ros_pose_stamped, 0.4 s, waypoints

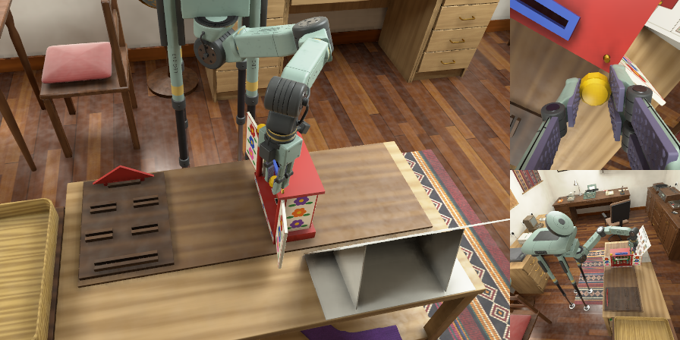R 779 85 1012, -1 0 -100, 83 56 -1, 26. Base. Camera 1439 -100 1782, -66 14 -74, 15 99 5
pose: {position: {x: 0.7788, y: 0.0853, z: 1.0116}, orientation: {x: -0.471, y: -0.882, z: 0.003, w: 0.003}}
gripper: {position: 0.0260}
base: {forward: 0.0000, left: 0.0000, turn_left: 0.000}

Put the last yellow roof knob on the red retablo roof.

pose: {position: {x: 0.7890, y: 0.0966, z: 1.0009}, orientation: {x: -0.420, y: -0.907, z: -0.001, w: -0.001}}
gripper: {position: 0.0004}
base: {forward: 0.0000, left: 0.0001, turn_left: 0.000}
